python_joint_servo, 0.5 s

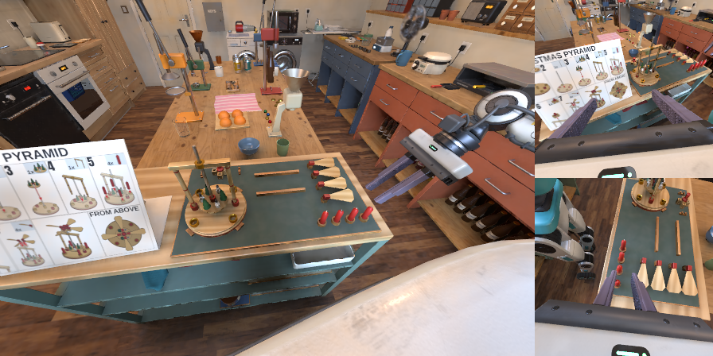R joints 111 106 -107 110 -63 84 -74, 322 -405 126, 13 53 -84, 98 -21 1, 34. L joints -21 43 75 138 -70 97 -8, 305 344 262, 65 -51 -56, -54 -83 12, 128. Torso joints 388. Base. Head -21 47. Camera 145 -29 497, 64 -24 -73, -35 -94 0
right.servo_j([1.929, 1.848, -1.876, 1.911, -1.095, 1.464, -1.293])
right.gripper.move(0.034)
left.servo_j([-0.366, 0.759, 1.305, 2.406, -1.218, 1.697, -0.144])
left.gripper.move(0.128)
torso.move(0.388)
base.move(0.000, 0.000, 0.000)
head.move(-0.360, 0.813)

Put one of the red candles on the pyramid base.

right.servo_j([1.919, 1.925, -1.900, 1.837, -1.099, 1.503, -1.421])
left.servo_j([-0.368, 0.754, 1.303, 2.409, -1.222, 1.696, -0.147])
torso.move(0.389)
